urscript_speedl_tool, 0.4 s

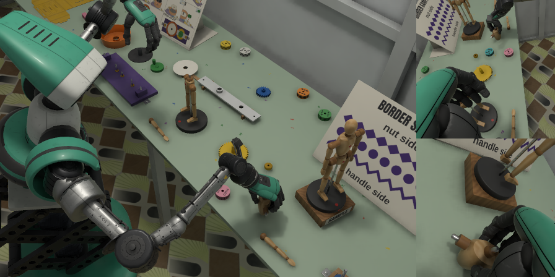R 169 1067 718, 0 100 0, 100 0 2, 29, tips 15 24 124, 21 69 126, 4 69 125, -12 62 122, -28 64 109. L -218 769 1093, -19 96 -20, -88 -8 47, 60, tips 15 -9 124, 21 -84 125, 4 -84 125, -13 -85 122, -27 -87 109. Base. Camera 1126, 0 74 67, 100 0 0

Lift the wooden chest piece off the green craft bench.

speedl(in_tool([0.004, -0.008, -0.116, 0.00, 0.02, -0.02]), a=5) # right
rq_move(217) # right
set_thumb([0.000, 0.000, 0.000]) # right
set_index([0.000, 0.000, 0.000]) # right
set_middle([0.000, 0.000, 0.000]) # right
set_ring([0.000, -0.008, -0.005]) # right
set_little([0.000, 0.000, 0.000]) # right
speedl(in_tool([0.000, 0.000, 0.000, 0.00, 0.00, 0.00]), a=5) # left
rq_move(96) # left
set_thumb([0.000, 0.000, 0.000]) # left
set_index([0.000, 0.000, 0.000]) # left
set_middle([0.000, 0.000, 0.000]) # left
set_ring([0.000, 0.000, 0.000]) # left
set_little([0.000, 0.000, 0.000]) # left
set_base([0.000, 0.000, 0.000])
